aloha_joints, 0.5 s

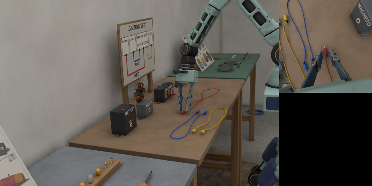R joints 1 31 1 117 32 34 -109, 472 84 893, 4 31 -95, 99 -15 -1, 28. Torso joints 373. Base. Camera 7 1595 1414, 40 -87 -27, -91 -40 -7
[0.019, 0.546, 0.016, 2.035, 0.565, 0.597, -1.905, 0.20, 0.373, 0.000, 0.000, 0.000]

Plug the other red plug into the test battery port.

[0.029, 0.573, 0.029, 2.035, 0.579, 0.568, -1.921, 0.20, 0.373, 0.000, 0.000, 0.000]
